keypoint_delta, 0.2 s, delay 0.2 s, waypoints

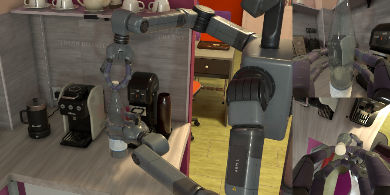R -128 549 1378, -15 99 -1, 98 15 11, 25, tips 22 -24 176, 22 21 175, -22 6 174, -22 -7 174. L -131 727 1395, -62 0 78, 78 0 62, 70, tips 22 45 175, 22 -45 176, -22 -44 176, -22 45 176. Camera 952, 0 40 91, 100 1 0

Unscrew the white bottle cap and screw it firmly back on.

R484504498544509505514497502t500513495i500479492m500482491r500518491 L500498500490502491511501508t500482497i500529493m500530492r500472495
